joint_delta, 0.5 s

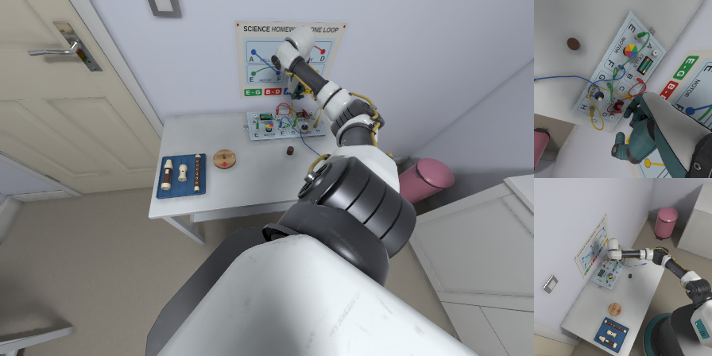R joints 18 67 79 44 -95 -52, 332 -716 181, -48 -64 -60, 60 25 -76, 17, tips 17 25 107, 17 69 108, 7 43 74, -10 40 66, -21 39 60. Torso joints 278. Base. Head -52 57. Camera 76 -61 639, 26 -43 -87, -78 -62 7

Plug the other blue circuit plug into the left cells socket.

R479497447672379276501t500500500i500500500m500500499r500500500l500500500 B500500500 E501500
